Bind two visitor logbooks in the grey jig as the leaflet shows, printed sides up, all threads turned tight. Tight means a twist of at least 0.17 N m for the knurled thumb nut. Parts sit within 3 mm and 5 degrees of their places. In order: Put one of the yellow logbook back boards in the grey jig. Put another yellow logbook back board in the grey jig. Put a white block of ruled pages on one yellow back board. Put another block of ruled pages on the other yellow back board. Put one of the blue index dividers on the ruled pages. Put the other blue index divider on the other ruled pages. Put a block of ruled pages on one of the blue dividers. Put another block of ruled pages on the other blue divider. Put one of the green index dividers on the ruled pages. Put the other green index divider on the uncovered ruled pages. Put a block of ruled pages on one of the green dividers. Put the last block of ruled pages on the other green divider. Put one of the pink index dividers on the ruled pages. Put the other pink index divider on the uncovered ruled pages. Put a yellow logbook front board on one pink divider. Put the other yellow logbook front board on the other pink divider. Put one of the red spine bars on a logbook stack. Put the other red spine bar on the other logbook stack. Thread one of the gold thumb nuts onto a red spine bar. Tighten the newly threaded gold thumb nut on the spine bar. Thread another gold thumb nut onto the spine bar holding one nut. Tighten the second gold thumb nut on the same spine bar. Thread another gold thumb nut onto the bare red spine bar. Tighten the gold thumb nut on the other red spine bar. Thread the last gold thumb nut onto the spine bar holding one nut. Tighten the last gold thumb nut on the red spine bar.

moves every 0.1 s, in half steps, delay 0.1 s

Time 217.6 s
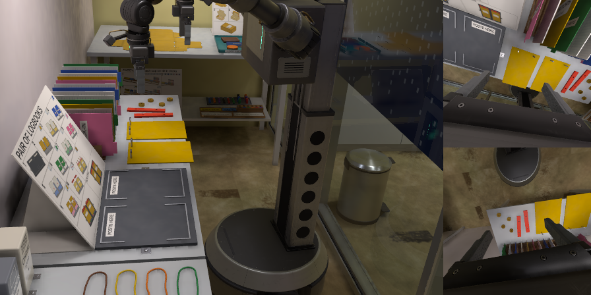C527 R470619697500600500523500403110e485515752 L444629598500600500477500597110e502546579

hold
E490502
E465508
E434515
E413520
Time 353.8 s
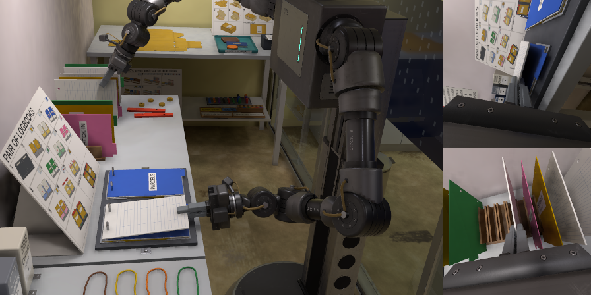C527 R400649659444582492486500599003e475565708 L482681510402510485510599502014e587654477

R504386500e515436505 L567480510
R502384500e516438502 L555460509
R500390500e516442500 L530436515502500502500
R498394496500502500500e516442496 L506422524506500501500
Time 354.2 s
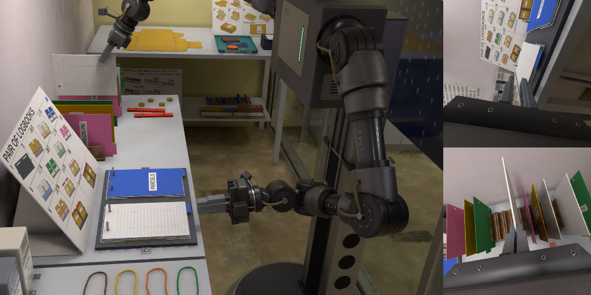C527 R401625659443582492486500599003e478552709 L493673513402510485510600502014e595652475

R504410482e509448485 L487432535518502502500
R514432462500504500500 L476452546531502505500
R526464435500506502500 L469464555537502505500e465528535
R534492410500506502500 L464468560539502504503
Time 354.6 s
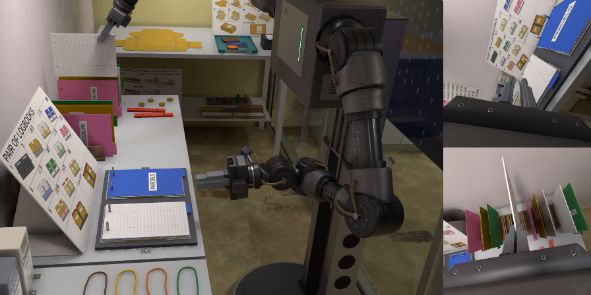C527 R404610651443582494489500599003e478543704 L489661522401511488508597521014e591656480

R537508400500506500500 L462470564539502504500
R540510398500508498500 L460470566537502505500
R542510397500508500500e471478406 L462468566537502505500
R543508399500508500500e476478400 L464468564539504504500
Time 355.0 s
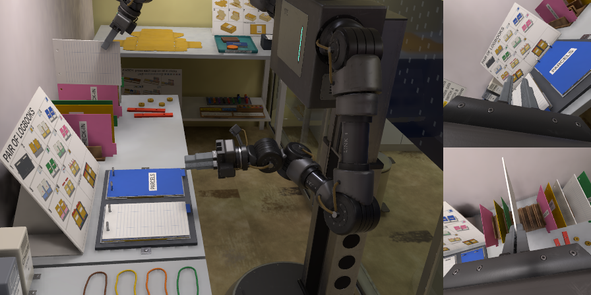C527 R412612630443582497495500600003e472539686 L481655536401510492505588547017e582662492

R540508398500506500500e484472391 L464470564538504502500
R540508396500506500500e493468384 L464468564536504503500
R541508400500508500500e497476384 L464468564537502505500
R543510401500508500500e503484383 L464470566539502504503
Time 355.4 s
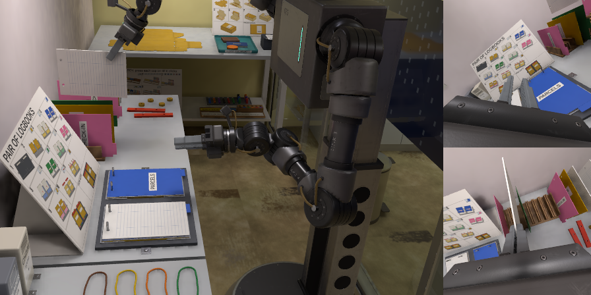C527 R421614608443582500501500600003e470533662 L473648550400509497504572569017e572667505

R543508399500506500500e511486380 L462468566539502504500
R539508406500506500500e523480383 L462468566536504503500
R525504441e521482426 L464468564536504503500
R508500479 L464470564538502502500
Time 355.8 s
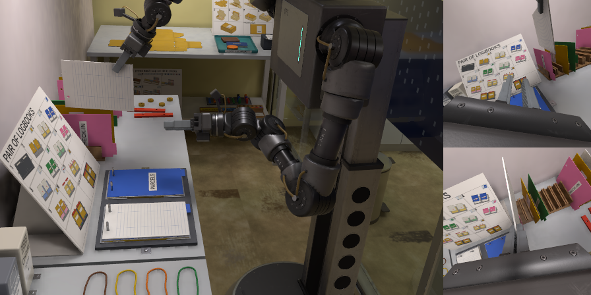C527 R428616590443582503505499600003e473530640 L465642563400507501504550587020e563668519

R500500502498500500500 L462468568539502504500
L462468570537502505500e457490554
L464468566537502505500e457488552
L466470562536504503503
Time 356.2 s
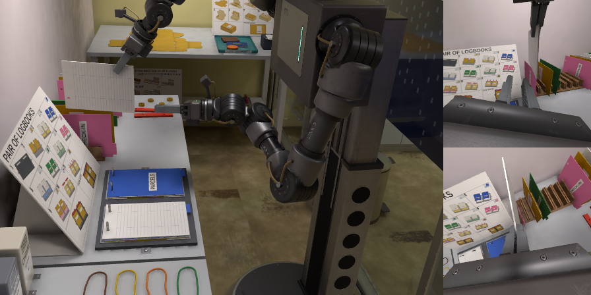C527 R428616590443582503505500600003e473529640 L456635578400503503504524597020e553666532

L466470560538504502500
R502498498 L461470558534502503500e454480547
L452480541522502502500e448478523
L443492517e452480503
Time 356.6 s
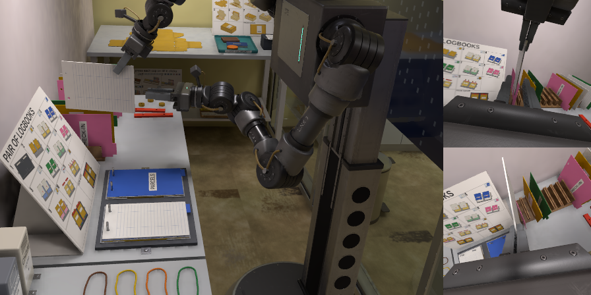C527 R429616590443582503505500600003e473530640 L448629589400500505505500600023e544662541

L442500504e459482494
L448500499e463482495
L462500500e474486497
L474500500
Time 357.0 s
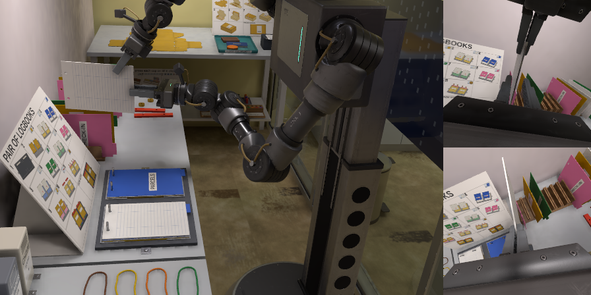C527 R428616590443582503505500600003e473530640 L437629590400500505505500600023e536658540

L486500501
hold
hold
L502500498500500500477
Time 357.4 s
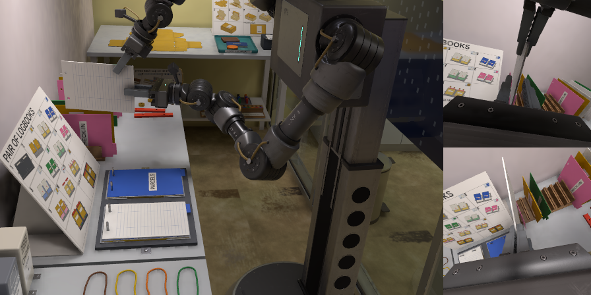C527 R428616590443582503505500600003e473530640 L435629590400500506506500600023e535658540

L502500500
hold
hold
hold
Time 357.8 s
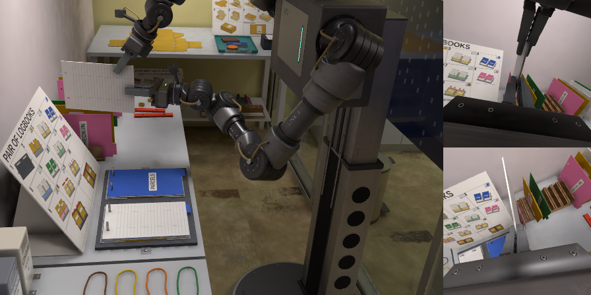C527 R428616590443582503505500600003e473530640 L435629590400500506506500600003e535658540

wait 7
R500500500500500500518
hold
hold
hold
hold
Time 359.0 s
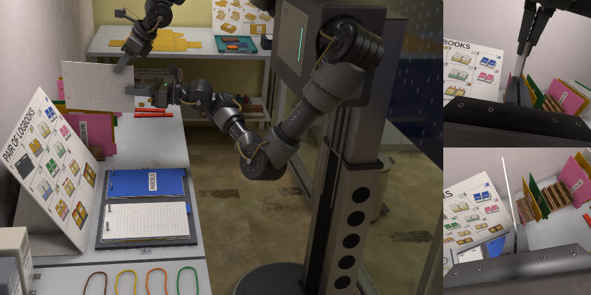C527 R428616590443582503505500600003e473530640 L435630590400500505505500600002e535658540

hold
hold
R502500500
R508490499
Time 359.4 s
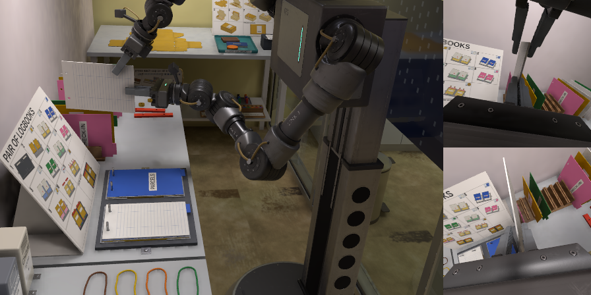C527 R428616590443582503505500600021e473530640 L435630590400500506506500600002e535658540

R520472498
R528460499e522464500 L507502493492500501500
R532456499e528456497 L522508482476498500500
R526466498 L532512475466498497500
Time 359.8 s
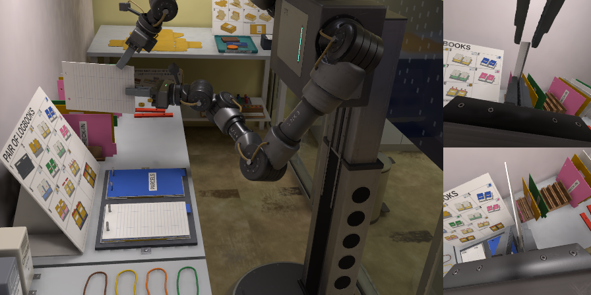C527 R434608590443582503505500600021e477523640 L438631588400501505505512599002e536659538

R512482497 L531514471462498498500
R488502519500498500500 L529516471462498498500
R461514556500492500500 L527516471464496497500
R444520584500488500500 L528516473463496495500
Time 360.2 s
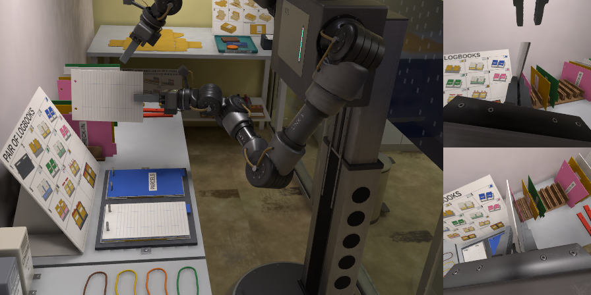C527 R432608594442582502502500600021e476522646 L444634581400505503504535594002e540661534

R441522594500486500500 L530514477462496498500e514508483
R446524588500484500500 L532514475462498498500e516510482
R451528575500484500500 L531516471462498498500e534516495
R458538560500488500500 L529520471462498498500e544518502
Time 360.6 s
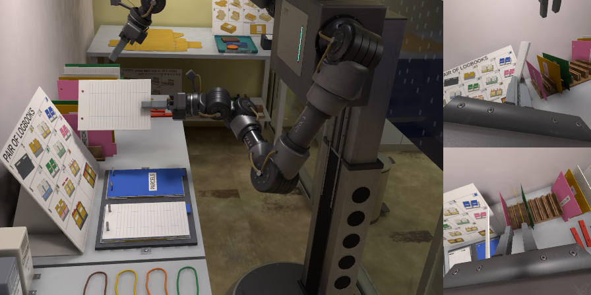C527 R418614614443582495490500600021e473529668 L451638576400508499504563578002e545663531

R463552554500492500500 L528520473464496497500e542514500
R472570543500494500500 L528522473464496497500e549516503
R483588528e475570529 L530526473462498498500e550516497
R493598513e470592519 L534536473462498498500e545514484
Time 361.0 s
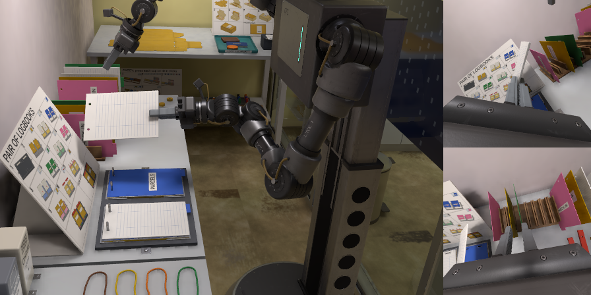C527 R413631622444582493487500599021e469540677 L457643570401510495505582557002e555667531

R498606502 L537542468462498498500e541510470
R500584498 L537550468462496498500
R502542498 L535556469462496498500e556510477
L536558472464498497500e563508482
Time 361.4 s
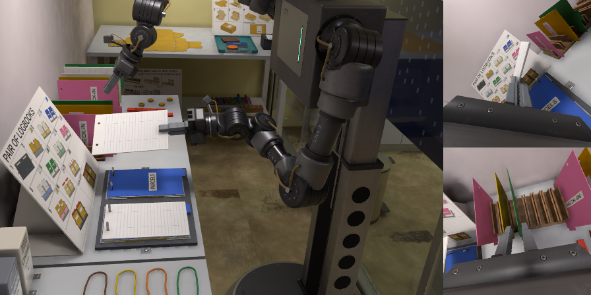C527 R413645622443582493487500599021e464554678 L464654563401510490506595532002e565669525

L538558474464498497500e554506477
L536558476462498498500
L532558475462498498500
L524556480470498497500
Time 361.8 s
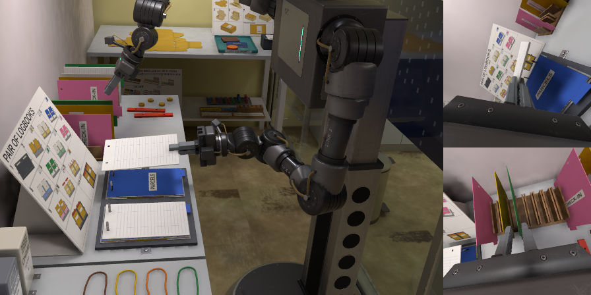C527 R413645622443582493487500599021e464554678 L471665559401508487507599508002e575670520

L515548489
L506532495496500498500
L502514500
hold
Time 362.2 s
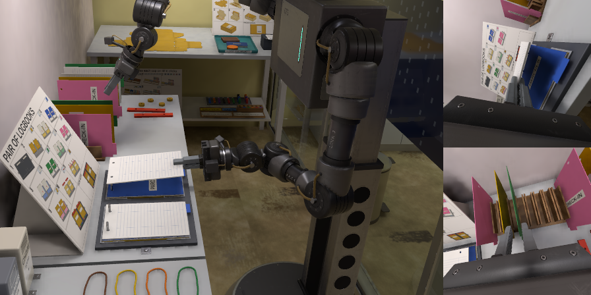C527 R413645622443582493487500599021e464554678 L473672557401509486509600501002e577670519

hold
hold
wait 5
R486520497 L500506498500498502500
R472540497 L498512498
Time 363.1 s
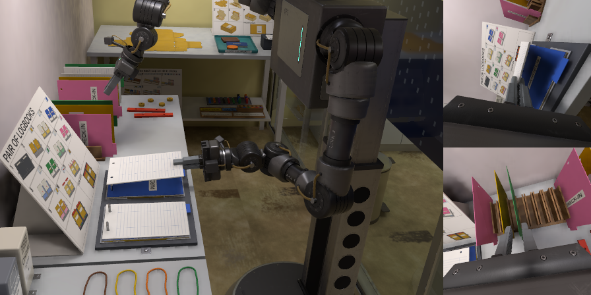C527 R413645622443582493487500599021e464555677 L473672557401509486509600501002e577670519

R466550497 L498514498
R469542495498500500500 L498512498
R478532496 L500510498
R486522497 L500506500
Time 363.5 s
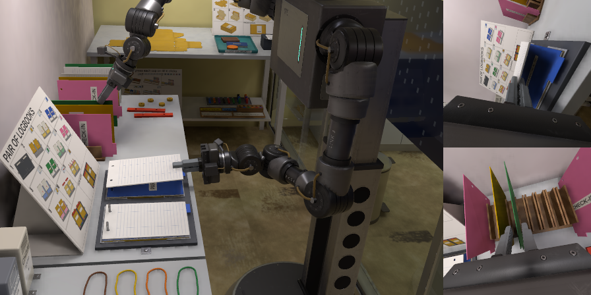C527 R406655621444582492487500599021e462563675 L473675557402508485508600501002e577670519

R492512499 L502504500
R496504498500500502480 L504506500
R500500500 L502512500
L500514498
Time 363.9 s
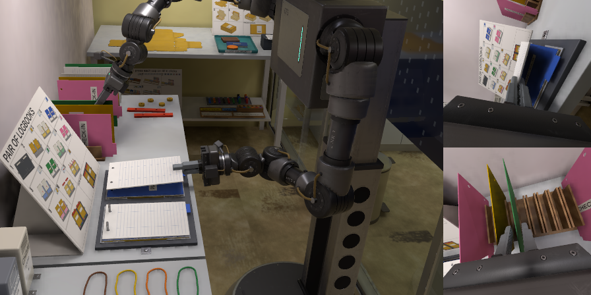C527 R404657621443582492487500599021e462564674 L473677557402508485508600501002e578670519

L500510500
L500504502
L498508502
L498510500500500498500
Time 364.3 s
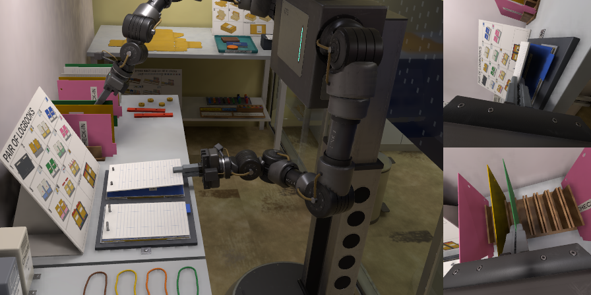C527 R404657621443582493487500599001e462564674 L473679557402508485508600501002e578670520

L500510500
L502510500
hold
L500502500500500500500
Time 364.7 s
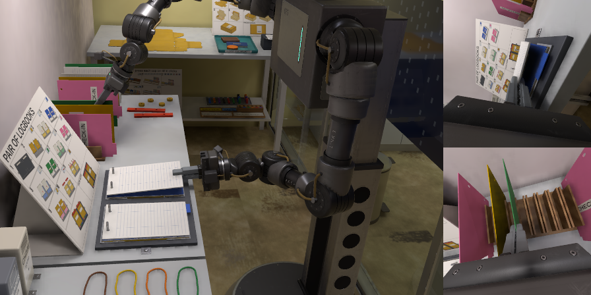C527 R404657621443582493487500599001e462564674 L473681557402509485509600501002e578670520

hold
hold
hold
R500480500 L502498500500500500512
R500456500 L506498499
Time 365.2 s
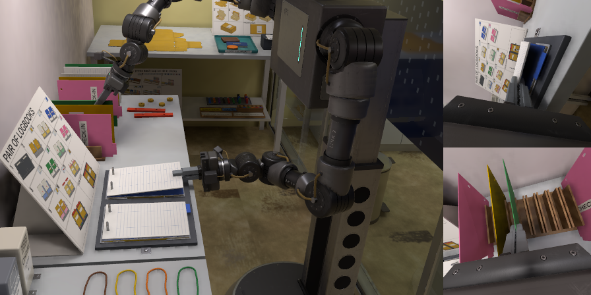C527 R404657621443582493487500599001e462564675 L473681557402509485509600501002e578670520

R500424500 L530500503e516500494
R502402500 L557496509
R502388500e519426508 L565480510
R502388500e521426506 L555460509e551498507
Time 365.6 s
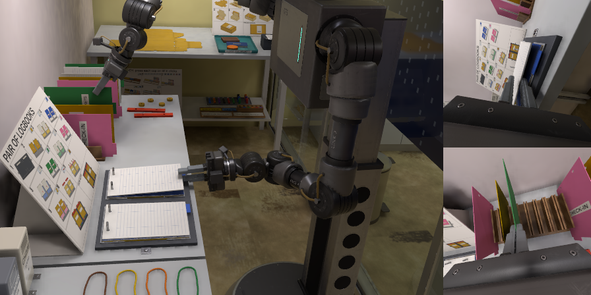C527 R404639621443582492487500599001e465551677 L480681558402509485509600501014e584670519

R500388500e524428504 L529434511502500500500e542500520
R502394498 L505418514506500501500
R511412485500502498500 L489432515518500502500
R523438468500506498500 L481454516530502503500
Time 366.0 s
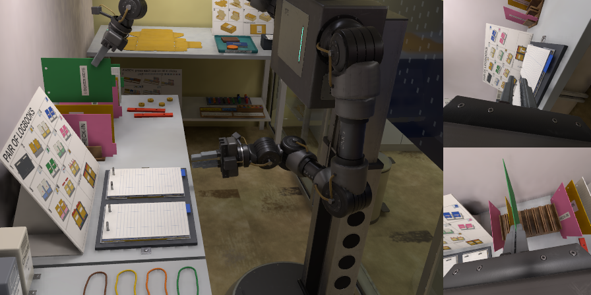C527 R406615620443582492487500599001e470538677 L485665561402510486509599507014e589670524

R541472442500510500500 L476466518537502505500
R555502422502514500500 L474470521539502504503
R564516413502514500500e496488400 L470470523539502504500
R566520413500514500500e500490396 L468468525539502504500
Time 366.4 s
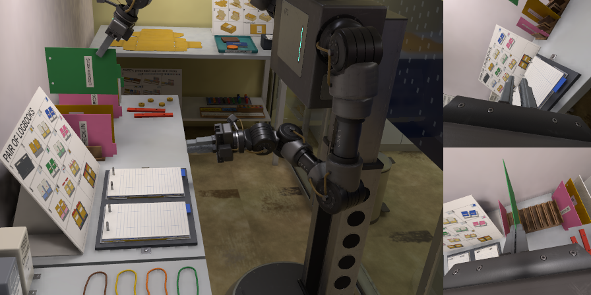C527 R414612608443582497495500600001e470533661 L480659565401511489507595531017e584670528

R566520413500514500500e511484386 L468468527539502504500
R563516422500514500500e521482387 L468468527537502505500
R539510450e517488428 L470470525537502505500
L470468525539504504500
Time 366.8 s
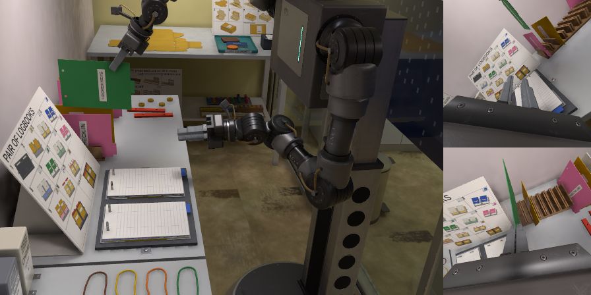C527 R428616590443582503505500600001e473530641 L473652571401509494504581559017e577670533

R500500502 L468470527538504502500
L467470529536502503500
L466468527537502505500
L470470525537502505503e463496516
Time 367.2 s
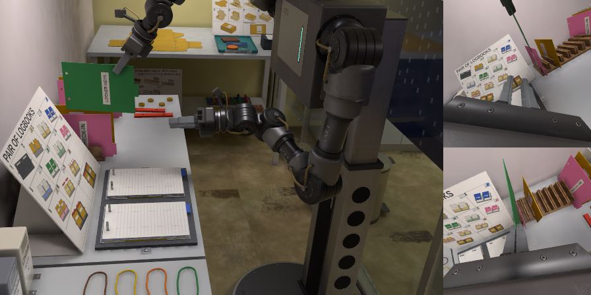C527 R428616590443582503505500600001e473530641 L466646576400508498503564577017e571669538

L472468523539504504500
L470468523539504504500
L468468525536502503500
L468468527536502503500
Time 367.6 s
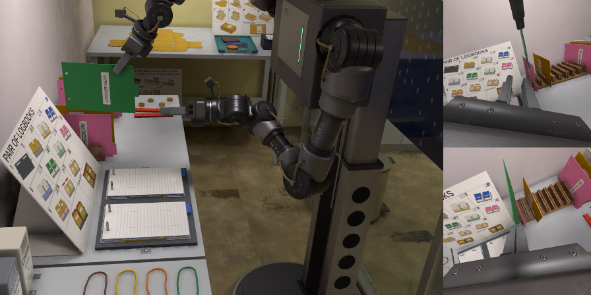C527 R428616590443582503505500600001e473530641 L459639582400505502503537593020e564668542

L470468525537502505500e461490516
L472472523535502505500e447488497
L481480514522502502500e448488483
Le458490476
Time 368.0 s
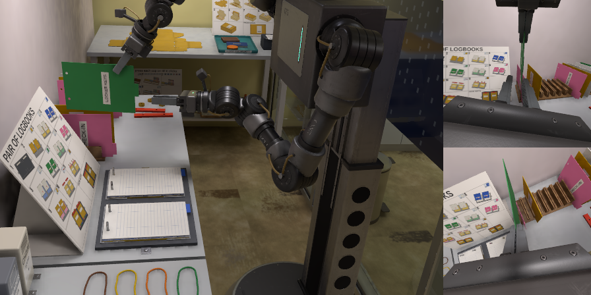C527 R428616590443582503505500600001e473530641 L454633586400501504504515599020e554665543

L500498500502500500500e465492473
L491488509514502503500e467490489
L476476518526502503500e460484502
L457482516522502502500e454480504
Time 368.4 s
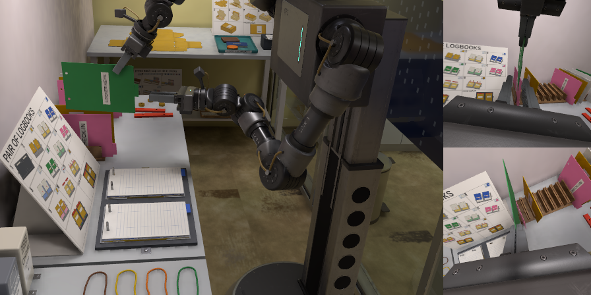C527 R428616590443582503505500600001e473530641 L452631588400500505505507600020e546663540

L445492509e454480498
L442500504e460482498
L446500501e464482497
L458498502e472484499
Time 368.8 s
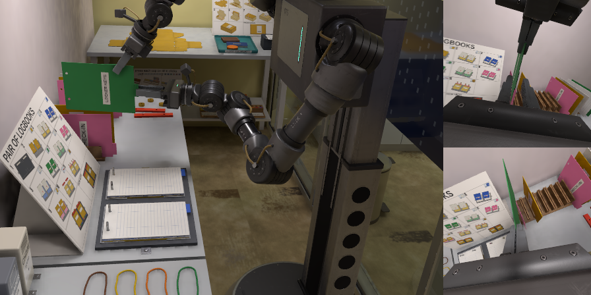C527 R428616590443582503505500600001e473530641 L440629590400499505505500600020e537659540

L472498501e480488500
L488500501
hold
L500500500
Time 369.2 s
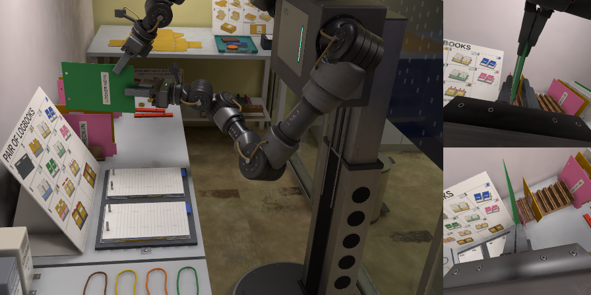C527 R428616590443582503505500600001e473530641 L435629590400499505505500600020e535658539

L500500500500500500480
hold
hold
hold
hold
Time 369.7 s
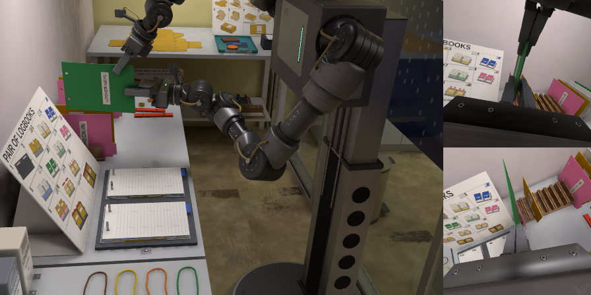C527 R428616590443582503505500600001e473530641 L435629590400499505505500600001e535658539

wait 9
R500500498 L502498502
hold
hold
R500500498500502502519
hold
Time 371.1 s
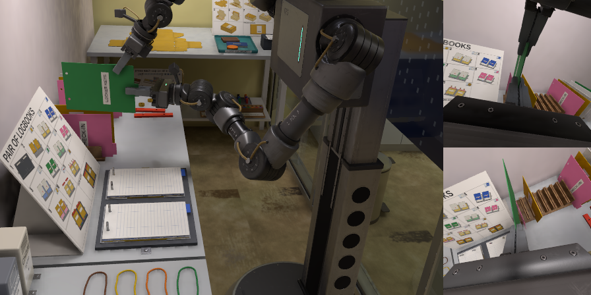C527 R428616590443582503505500600001e473530640 L435629590400499505505500600001e535658540

hold
hold
R506492499
R518474500
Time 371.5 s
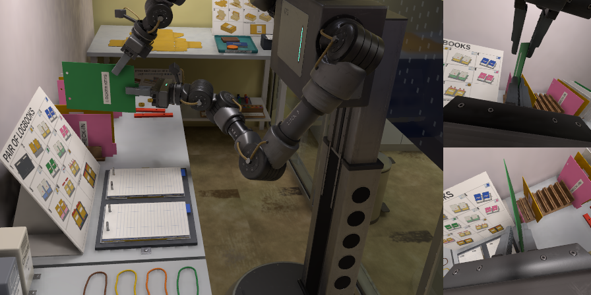C527 R428616590443582503506500600020e473530640 L435629590400499505505500600001e535658540

R528460499e526456500 L507502491492500499500
R532456497e534446499 L520508474480498498500
R528464497e528460499 L530512459468498497500
R514480499 L534514453464498497500
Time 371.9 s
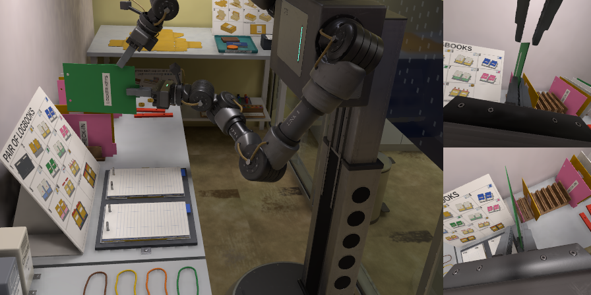C527 R434608589442582503505500600020e479521640 L438630587400501504505510599001e536659535

R496496518500498498500 L530514453464498497500
R482506560 L528514455464498497500
R475508595500496500500 L530516457464498497500
R472508609500496500500 L532516457464496497500e520506462
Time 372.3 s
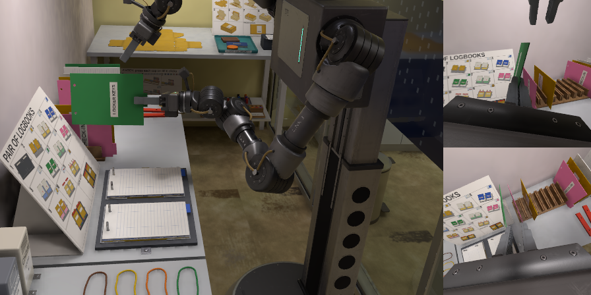C527 R433607597443582503504500600020e477521651 L445634576400504503504536593001e541661527

R474504607500496500500 L532512457466496497500
R474504603500496500500 L532512453466498497500
R474506601500496500500 L532516453464498497500e542516478
R474508603500496500500 L530516453464498497500e551518483
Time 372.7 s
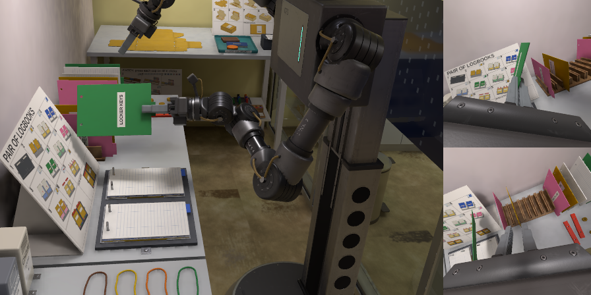C527 R427608620443582500501500600020e476524675 L451637567400507500504559580001e547663520

R474508607500496500500 L530516455464498497500e544512476
R474506607500496500500 L530518455464498499500e533506465
R474506605500496500500e527546610 L531524445464496499500e536502452
R474506601500496500500e530552606 L537534430466496497500e546498433
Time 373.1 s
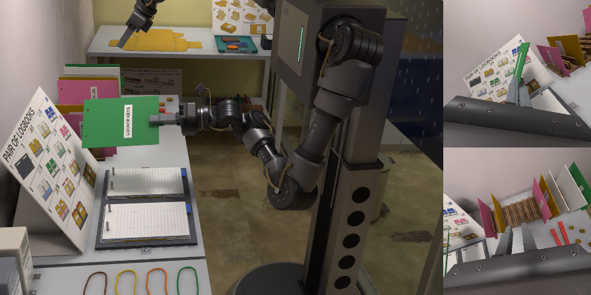C527 R421610642443582498498500600020e481531699 L458641557400508496504579561001e556665512

R474506601500496500500e532560599 L543542420468498497500
R474506603500496500500 L542550416468498497500
R474504603500496500500 L538550416468498497500
R474506603500496502500 L538552416468498497500
